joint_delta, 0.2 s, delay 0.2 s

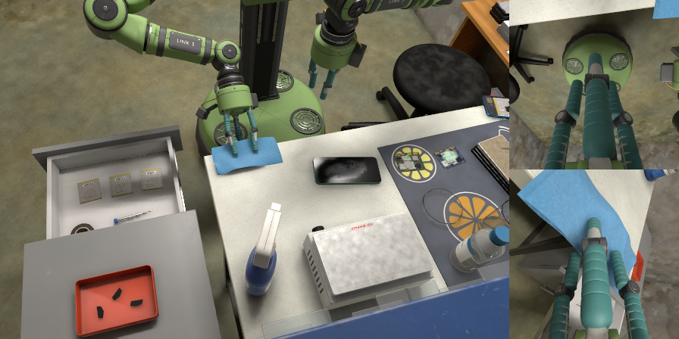R joints 71 64 -108 136 -8 -72 10, 500 -222 259, 89 0 -46, 46 0 89, 43. L joints 99 7 -81 83 97 -102 98, 461 -36 395, -1 2 -100, 36 -93 -2, 32. Torso joints 555. Camera 1010 -369 1051, -48 17 -86, 25 97 5

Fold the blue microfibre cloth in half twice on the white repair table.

R518510517512510499489479 L498498498497498501498501 T501
